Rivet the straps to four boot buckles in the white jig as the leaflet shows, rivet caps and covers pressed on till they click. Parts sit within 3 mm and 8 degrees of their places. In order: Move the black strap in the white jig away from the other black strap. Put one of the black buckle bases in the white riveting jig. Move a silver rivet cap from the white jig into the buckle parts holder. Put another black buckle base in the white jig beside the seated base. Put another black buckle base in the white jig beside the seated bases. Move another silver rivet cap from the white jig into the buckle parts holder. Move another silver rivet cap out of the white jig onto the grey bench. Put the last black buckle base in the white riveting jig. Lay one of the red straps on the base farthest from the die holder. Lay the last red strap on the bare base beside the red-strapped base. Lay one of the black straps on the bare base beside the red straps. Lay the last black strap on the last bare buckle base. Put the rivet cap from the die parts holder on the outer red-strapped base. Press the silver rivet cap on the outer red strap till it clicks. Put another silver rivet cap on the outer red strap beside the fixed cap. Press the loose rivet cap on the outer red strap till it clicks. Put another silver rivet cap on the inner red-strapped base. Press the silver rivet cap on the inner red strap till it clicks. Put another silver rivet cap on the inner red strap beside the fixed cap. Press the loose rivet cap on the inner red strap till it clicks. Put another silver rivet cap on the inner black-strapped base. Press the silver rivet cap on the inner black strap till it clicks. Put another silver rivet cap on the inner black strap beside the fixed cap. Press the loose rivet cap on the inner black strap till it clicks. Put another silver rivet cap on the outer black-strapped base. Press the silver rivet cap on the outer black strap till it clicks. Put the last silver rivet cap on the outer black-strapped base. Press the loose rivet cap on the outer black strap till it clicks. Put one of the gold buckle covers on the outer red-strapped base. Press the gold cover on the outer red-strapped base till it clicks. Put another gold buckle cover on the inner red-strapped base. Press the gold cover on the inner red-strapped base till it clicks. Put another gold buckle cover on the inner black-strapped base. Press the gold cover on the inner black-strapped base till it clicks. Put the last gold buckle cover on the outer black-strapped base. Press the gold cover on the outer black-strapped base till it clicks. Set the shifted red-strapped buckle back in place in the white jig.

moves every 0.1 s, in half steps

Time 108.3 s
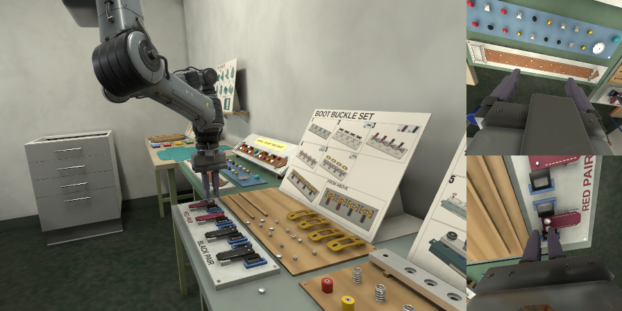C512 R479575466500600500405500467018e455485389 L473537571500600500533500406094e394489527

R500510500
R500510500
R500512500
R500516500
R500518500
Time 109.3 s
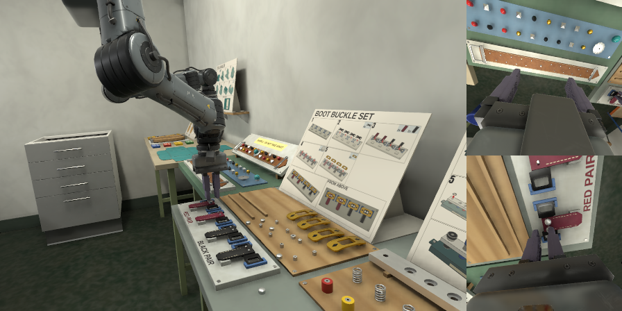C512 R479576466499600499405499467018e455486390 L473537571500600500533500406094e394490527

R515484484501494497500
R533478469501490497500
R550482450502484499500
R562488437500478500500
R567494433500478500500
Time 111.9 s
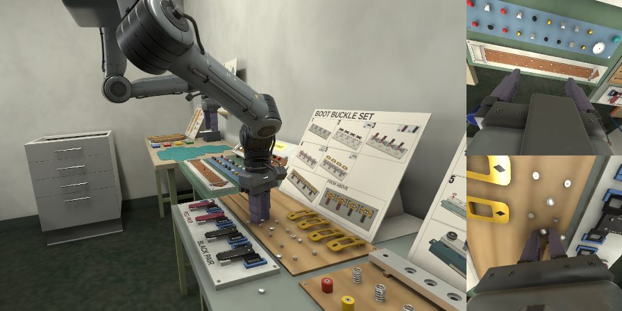C512 R512582433500600500425500434021e471476377 L473537571500600500533500406094e394489527

hold
hold
hold
hold
hold
R500490500
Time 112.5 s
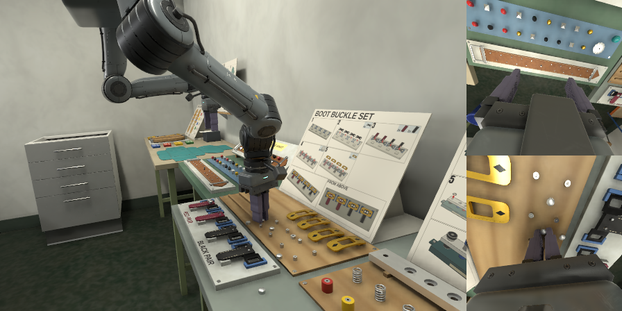C512 R512582433500600500425500434011e471476377 L473537571500600500533500406094e394489527

R498482501500502500500
R478474504500510500500
R454468508500520500500
R426466512500530500500
R412466515500536500500
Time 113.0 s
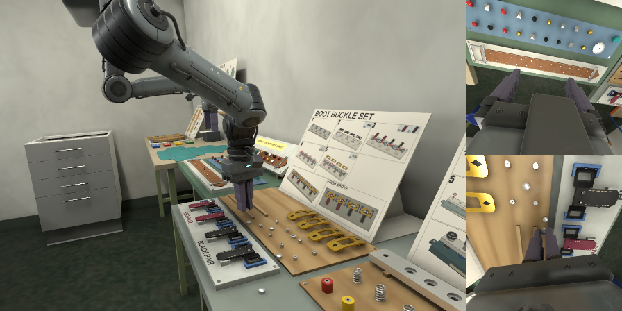C512 R500574435500600500414500448011e464476372 L473537571500600500533500406094e394489527

R416474514500534500500
R430484513500530500500
R453496511501522502500
R472504506501512502500
R488502502
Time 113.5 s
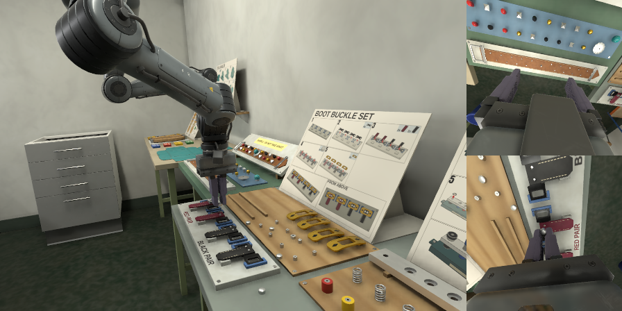C512 R486571437500600500405500467011e453476369 L473537571500600500533500406094e394489527

hold
hold
hold
R502518499
R502530499
R501524502
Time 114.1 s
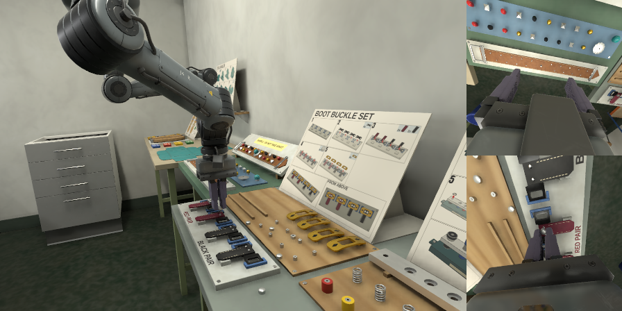C512 R486574437500600500406500467011e453476370 L473537571500600500533500406094e394489527

R498514501
R500510500
R502510499
R500506500
R498502501
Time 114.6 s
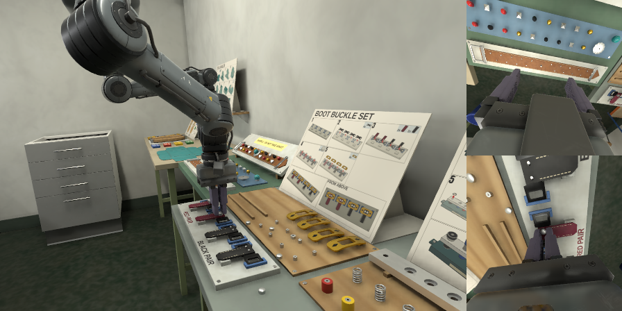C512 R486577437500600500406500467011e454476370 L473537571500600500533500406094e394489527

hold
hold
R500502500500500500510
R500502500500500500507
hold
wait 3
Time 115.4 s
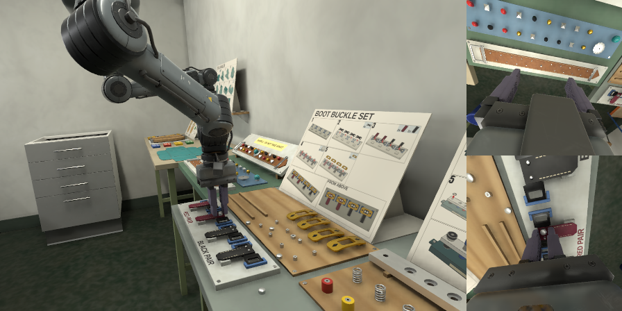C512 R486578437500600500406500467018e454476370 L473537571500600500533500406094e394489527

R500494500
R500486500
R505486502
R515492505
R519500506
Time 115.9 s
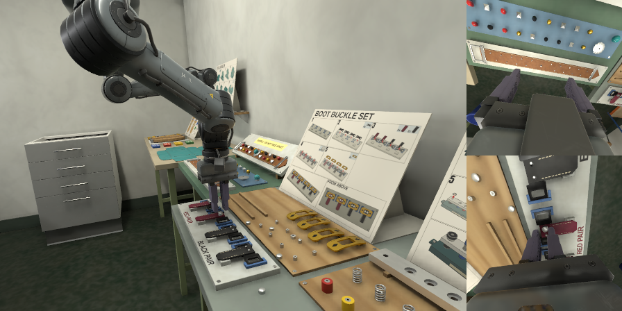C512 R486575438500600500406500467018e454477371 L473537571500600500533500406094e394489527

R510506503
R500508500
R499510498
R499512498
R499514498
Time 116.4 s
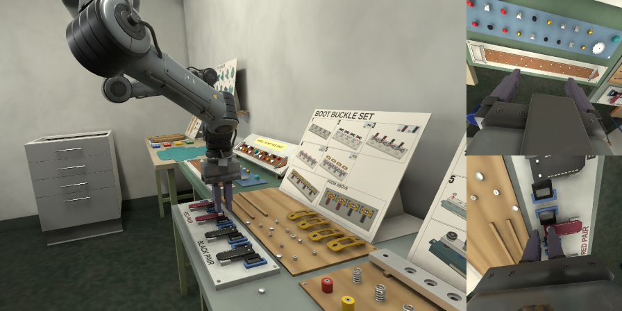C512 R488576438500600500406500467018e455477372 L473537571500600500533500406094e394489527

R497518499
R497520499
R497520499
hold
hold
R499506498
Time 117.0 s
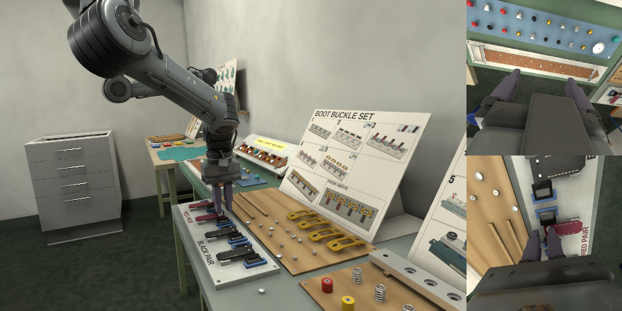C512 R488576438499600500406499467018e455478372 L473537571500600500533500406094e394489527

R501494497501504497503
R512490493501520497500e483500500
R529490485500538500500
R544494482500560500500
R556500478499574498500
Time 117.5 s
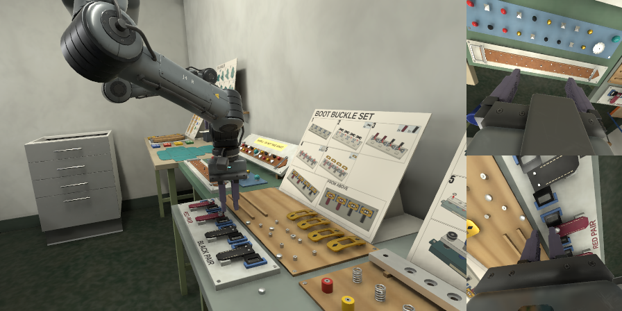C512 R493575436500600500401500488021e450479374 L473537571500600500533500406094e394489527

R551506477500570500500
R544508480500560500500
R531508487500542500500
R518508491500524500500
R508506497499510498500
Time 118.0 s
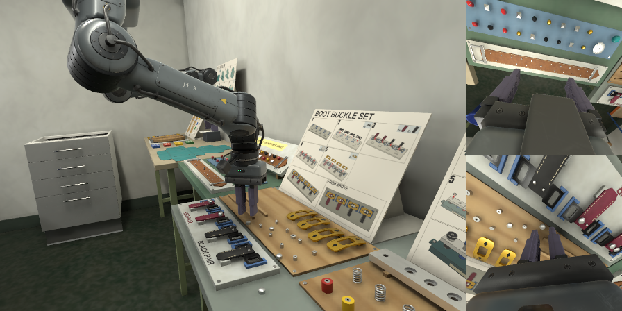C512 R505577431499600500410499543021e447483381 L473537571500600500533500406094e394489527

hold
hold
hold
R502516499
R502530499
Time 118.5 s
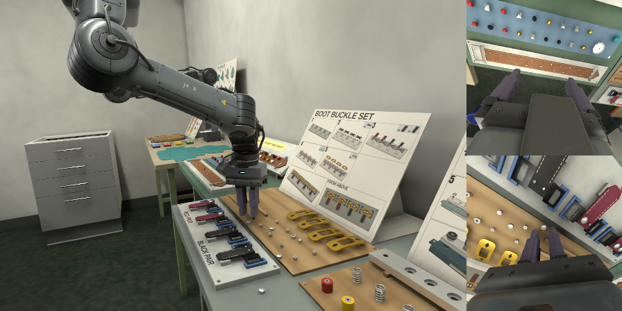C512 R505578431500600500410500544021e448483381 L473537571500600500533500406094e394489527

R500526500
R498514501
R498506501
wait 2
R500500500500500500479
hold
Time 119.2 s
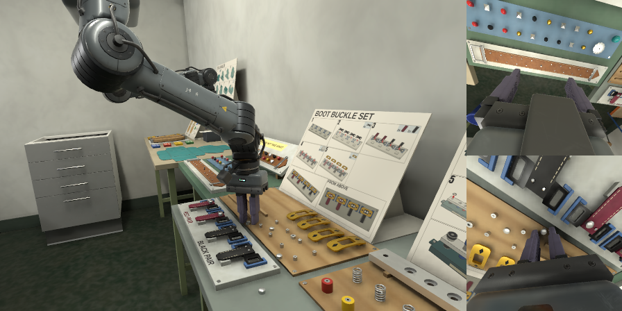C512 R505582431500600500410500544021e449483381 L473537571500600500533500406094e394489527

hold
hold
hold
hold
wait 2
R500492500
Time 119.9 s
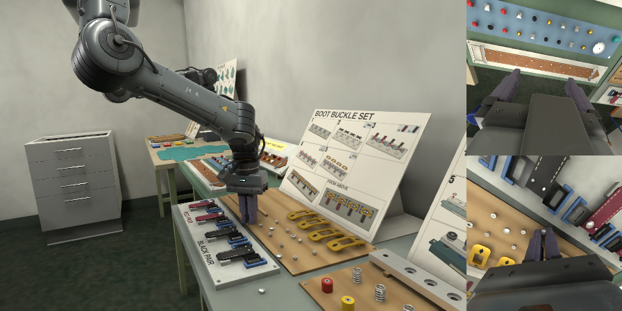C512 R505582431500600500410500544011e449483381 L473537571500600500533500406094e394489527

R498482501500498500500
R482478509500482500500
R464476517500462500500
R444474527500440500500
R433472533501426502500
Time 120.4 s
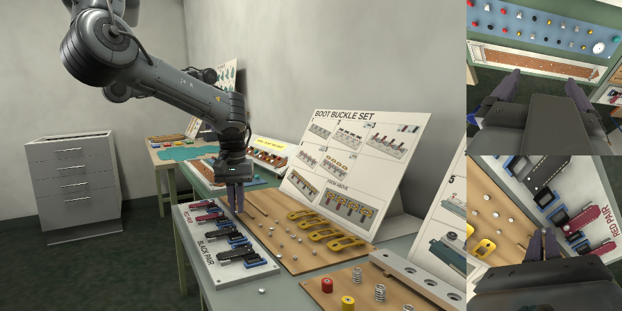C512 R495575435501600500400501510011e448480376 L473537571500600500533500406094e394489527

R434482530499428503500
R446496526500440500500
R464504519500460500500
R478508510500476500500
R489506506
